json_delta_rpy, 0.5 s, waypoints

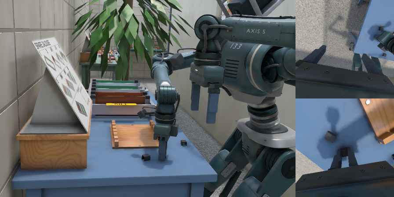R 386 157 13, 0 0 -100, -39 -92 0, 18. L 338 362 224, 0 1 -100, 0 -100 -1, 110. Base. Camera 599 1048 417, -17 -96 -22, -99 16 5

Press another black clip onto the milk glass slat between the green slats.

{"right": {"position": {"x": -0.5, "y": -43.5, "z": 51.8}, "rotation": {"roll": -0.2, "pitch": 0.3, "yaw": 1.0}, "grip": 0.00}}
